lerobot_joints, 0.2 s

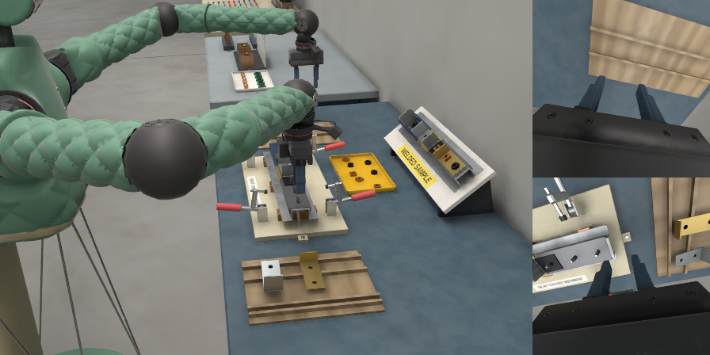R joints 106 49 -106 114 -82 82 63, 713 -205 145, 0 0 -100, -2 -100 0, 33. L joints 104 58 -104 85 97 -88 -64, 856 497 172, 1 0 -100, -100 0 -1, 52. Torso joints 622. Base. Camera 518 -1413 748, 9 90 -43, 99 -12 -4
{"right_j1.pos": 106.2, "right_j2.pos": 49.3, "right_j3.pos": -106.0, "right_j4.pos": 113.6, "right_j5.pos": -82.2, "right_j6.pos": 82.0, "right_j7.pos": 63.5, "right_grip.pos": 30, "left_j1.pos": 104.1, "left_j2.pos": 58.2, "left_j3.pos": -103.5, "left_j4.pos": 85.3, "left_j5.pos": 97.2, "left_j6.pos": -88.2, "left_j7.pos": -64.0, "left_grip.pos": 47, "t1.pos": 622.5, "forward.pos": 0.0, "left.pos": 0.0, "turn_left.pos": 0.0}

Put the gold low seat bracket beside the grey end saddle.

{"right_j1.pos": 106.4, "right_j2.pos": 54.2, "right_j3.pos": -106.2, "right_j4.pos": 113.8, "right_j5.pos": -82.9, "right_j6.pos": 83.2, "right_j7.pos": 59.2, "right_grip.pos": 26, "left_j1.pos": 104.1, "left_j2.pos": 58.1, "left_j3.pos": -103.5, "left_j4.pos": 85.2, "left_j5.pos": 97.2, "left_j6.pos": -88.2, "left_j7.pos": -64.1, "left_grip.pos": 47, "t1.pos": 623.0, "forward.pos": 0.0, "left.pos": -0.1, "turn_left.pos": 0.0}
